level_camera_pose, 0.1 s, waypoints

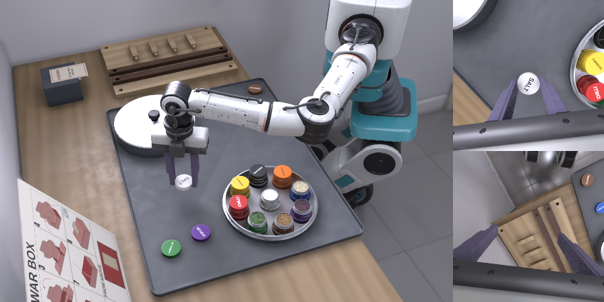R -31 730 1541, 0 100 0, -25 0 -97, 128. L -119 919 848, -1 100 -1, 99 1 -13, 46. Base. Camera 983, -1 69 72, 100 1 0
R492682635500600500475500403128 L470730462499600499599501487046 B500500500

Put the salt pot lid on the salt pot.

L476727461499600500599501487036
